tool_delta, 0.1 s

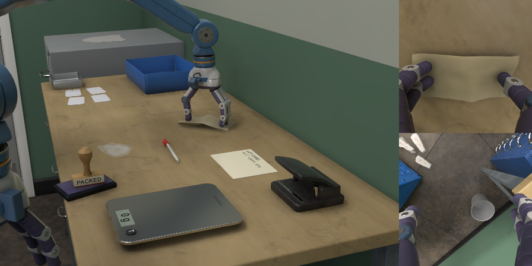R -241 369 517, 0 100 0, 45 0 90, 126, tips 0 -75 146, 12 74 147, -12 74 147. L 5 440 1379, 0 100 -1, -89 0 46, 92, tips 0 55 146, 12 -54 147, -12 -54 147. Camera 460, -1 33 94, 100 3 0

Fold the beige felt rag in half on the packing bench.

R500500500500500500500 L500501501500500500499t500500500i500500500m500500501
